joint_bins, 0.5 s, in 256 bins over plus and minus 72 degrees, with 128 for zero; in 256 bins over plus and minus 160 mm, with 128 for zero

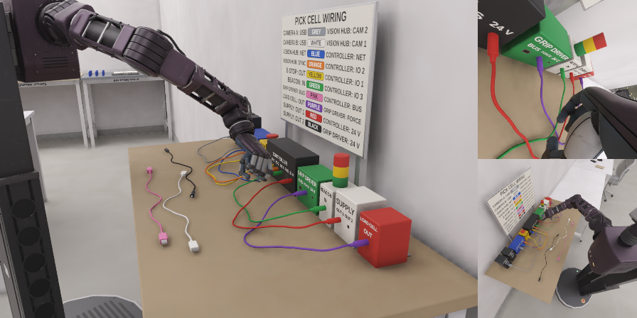R joints 29 78 -62 80 41 -77 89, 305 -593 75, -39 -9 -92, 21 -98 1, 11, tips 14 22 91, 15 57 92, 6 36 62, -8 33 56, -18 33 50. Torso joints 801. Base. Camera -315 -1247 417, 63 72 -30, 74 -67 -2

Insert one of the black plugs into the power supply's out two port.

122 122 118 128 106 126 113 36 128 128 128 128 128 128 128 128 128 128 128 128 128 128 128 128 128 128 128
